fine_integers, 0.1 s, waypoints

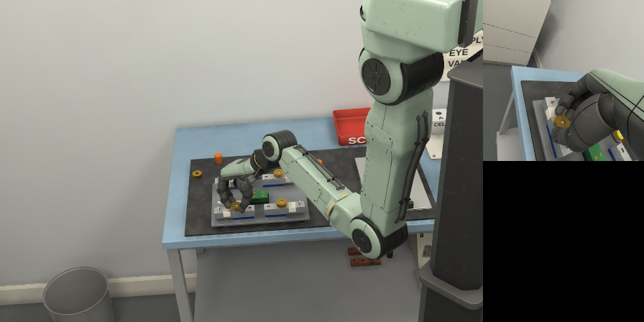R 577 -12 76, 4 9 -99, 100 7 5, 21, tips 20 37 148, 31 75 149, 8 78 149, -14 48 78. Base. Camera -501 911 1222, 61 -54 -58, -70 -71 -8
57687,-1178,7567,-21162,-22714,-1469,2068,1983,3660,14823,3066,7489,14920,799,7788,14932,-1358,4840,7806,0,0,0

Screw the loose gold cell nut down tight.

57711,-1165,7581,-21287,-22569,-1472,503,2088,5610,14258,2972,6584,14719,788,6923,14584,-1357,4840,7366,-11,0,-1
